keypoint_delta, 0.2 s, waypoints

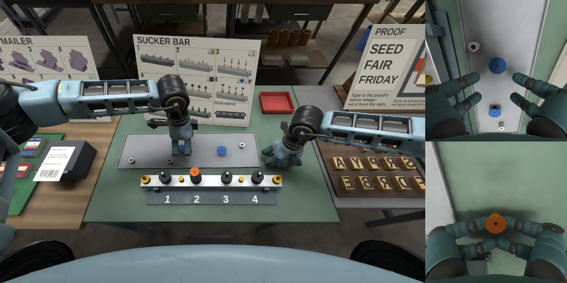R 229 559 268, 0 100 -1, 100 0 -1, 9, tips 19 -13 108, 19 12 108, -19 7 106, -19 -7 105. L -92 503 310, 0 100 0, 0 0 100, 46, tips 19 31 115, 19 -31 115, -19 -31 115, -19 31 115. Base. Head 0 57. Camera 562, 0 84 54, 100 0 0

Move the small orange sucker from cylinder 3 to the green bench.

R500511499509499502490499502t500505497i500491494m500499499r500502499 L500500500501501496501501505t500501500i500499501m500500500r500500499 B500500500 E499500
